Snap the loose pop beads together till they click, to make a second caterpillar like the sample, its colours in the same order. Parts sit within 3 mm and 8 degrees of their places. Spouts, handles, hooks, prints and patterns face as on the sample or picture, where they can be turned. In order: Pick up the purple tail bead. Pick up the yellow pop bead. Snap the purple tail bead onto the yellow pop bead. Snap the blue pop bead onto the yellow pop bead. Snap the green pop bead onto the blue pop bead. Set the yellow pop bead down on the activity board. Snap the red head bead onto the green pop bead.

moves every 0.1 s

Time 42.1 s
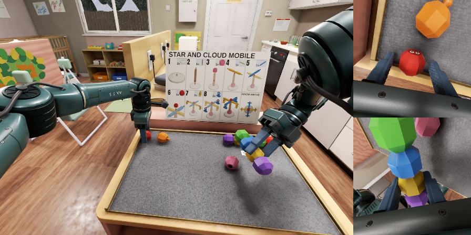C532 R549580324434568467571571504040e545507290 L464604374500600500501500400064e425538311

L500504500
hold
hold
L500500500500499500462
hold
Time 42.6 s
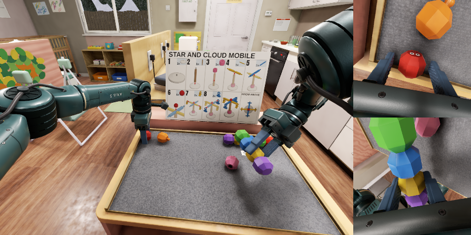C532 R549580324434568467571571504040e545507290 L464605374500600500502500400058e425538311

L500500500500500500500
hold
hold
hold
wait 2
L500493500
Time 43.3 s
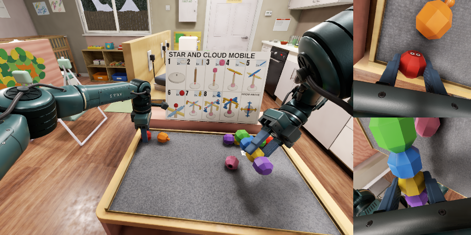C532 R549580324434568467571571504040e545507290 L464605374500600500502500400040e425538311

L501486500
L505475500500497498500
L513470498500493496500
L528468496500484493500
L543473493498476489500
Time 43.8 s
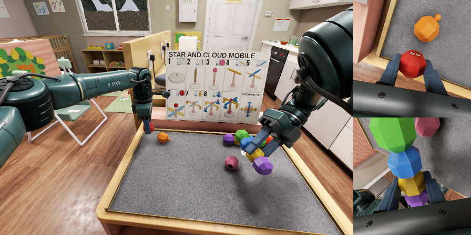C532 R549580324434568467571571504040e545507290 L470593373505600501513500401040e426533310

L557482491496469485500
L566490490495465483500
L569494490492463481500e516501502
L570493490489463480500
L571492490487463480500
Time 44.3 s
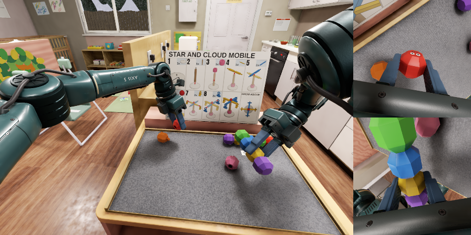C532 R549580324434568467571571504040e545507290 L503587368535594501565477427040e434532311

L571493490485464481500
L570493490482465481500
L568493490480467480500
L562494490481471482500
L553495490482476485500
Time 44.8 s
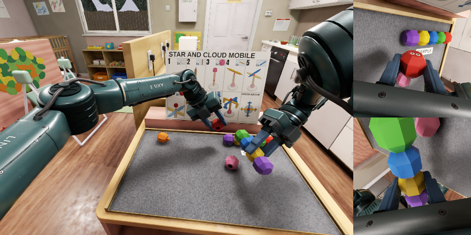C532 R549580324434568467571571504040e544507290 L538583363563578504577438486040e447537312

L538496491487484489500
L523498492492491493500
L510499495496496496500
L503499496
hold
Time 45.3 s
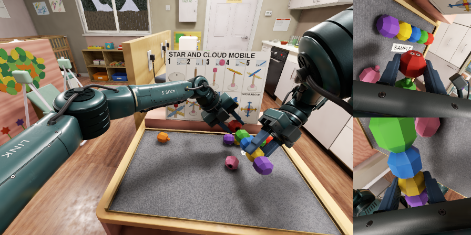C532 R549580324434568467571571504040e544507290 L550582360571570504570429508040e452539312

hold
hold
L500501497
L500501494501500501500
L500500492
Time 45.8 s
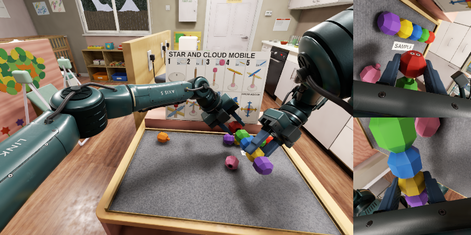C532 R549580324434568467571571504040e545507290 L550582358570571505570429507040e451538312

L500500492
R500500500501500500500 L500501491
R500500501 L501501491499501500500
R500499504502500500500 L503501489498502500500
R500498507503501500500 L504503486497503501500
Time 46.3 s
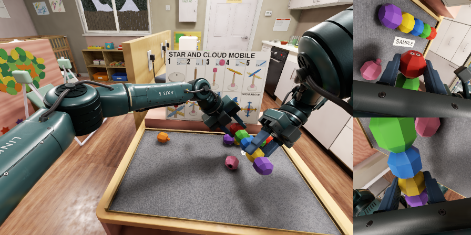C532 R549580323435568467571571505040e544507290 L550582355571571504570429508040e449537312

R499498510505501500500 L507504480496505501500
R499498513506502500500 L508505475496506501500
R499497514 L509505475496506501500
R499497514506502500500
L509505476
hold
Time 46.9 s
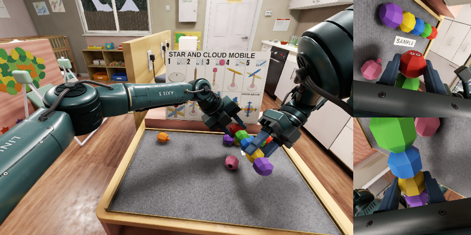C532 R549580323435568467571570505040e544507290 L550582355570571504571430508040e448537312

L508505477
R500497511504502500500 L507503483497505500500
R500497507503501500500 L504501490498503500500
R500498503501501501500 L502499497500501500500
R501499500500500501500 L500498502501500500500
R501499499 L500498503501499499500
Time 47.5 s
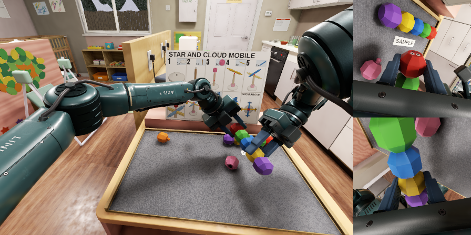C532 R549580323434568467571571505040e544507290 L550582355570571504571430507040e449537312

hold
hold
hold
R500500499499500500524
hold
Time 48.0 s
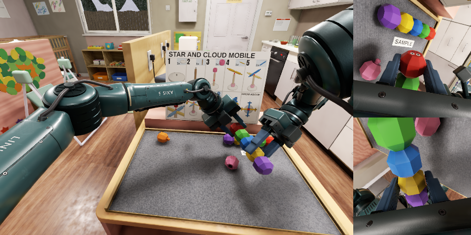C532 R549580323434568467571571505050e544507290 L550582355571570505570429507040e448537312

L500500501500500500500
hold
hold
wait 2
R503497501
R507493503
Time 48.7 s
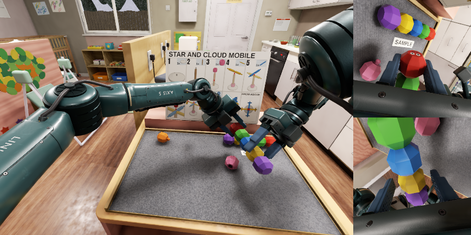C532 R550579323434568466571571504064e545507290 L550582355571570505570429507040e448537312

R513487506
R518482508 L499500500500500501500
R522478508 L494502499499500505500
R523477507 L487505497499500511500
R520480504 L477512494498500520500
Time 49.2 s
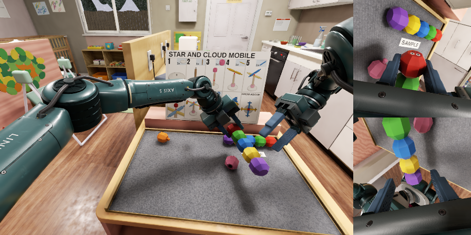C532 R560569327435568466571571504064e552506290 L546583355563578505577437508040e449534312

R515485501 L468519492498500529500
R508491500 L463525491498500533500
R504496500 L461528491498500534500e528486492
L464531492497500532500
L469529494498500527500
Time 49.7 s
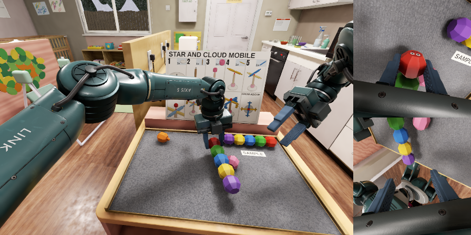C532 R564565327434568467571571504064e555505290 L528597350511599501599489509040e460527308

L480525495499500517500
L491519498499500508500
L498514499
L500509500
hold
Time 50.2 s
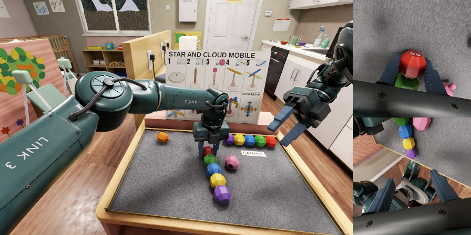C532 R563565327434568466571571504064e555505290 L524605349500600500600500509040e465531308

hold
hold
L500500500500500500524
hold
hold
hold
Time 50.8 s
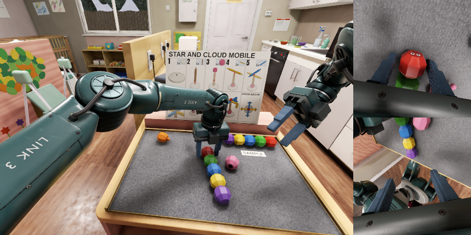C532 R563565327434568466571571504064e555505290 L524605349500600500600500509056e465531308

hold
hold
L500497500
L500493500
L500484500
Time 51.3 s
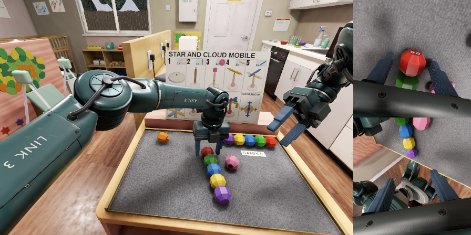C532 R563565327434568466571571504064e555505290 L524603349500600500600500509064e465530308

L500474500
L500465500
L500460500
L500463500
L500472500
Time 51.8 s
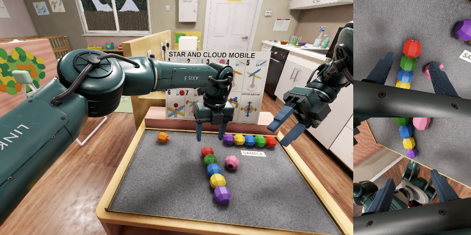C532 R563565327434568466571571504064e555505290 L524585349500600500600500509064e464522306

L500485499
L501493500
hold
hold
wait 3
L500501499
